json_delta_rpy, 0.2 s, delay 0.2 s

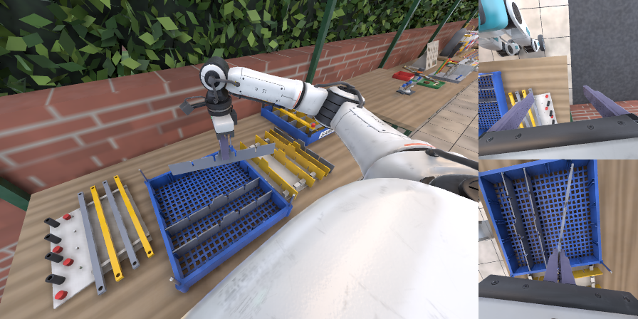R 483 -265 184, -1 -3 -100, 92 -39 0, 3. L 350 370 298, 0 0 -100, 0 100 0, 128. Base. Head -38 44. Camera 134 -51 559, 56 -45 -70, -62 -78 0

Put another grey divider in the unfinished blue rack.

{"right": {"position": {"x": 3.2, "y": 18.9, "z": -24.9}, "rotation": {"roll": -0.3, "pitch": 0.2, "yaw": 5.2}, "grip": 0.00}}
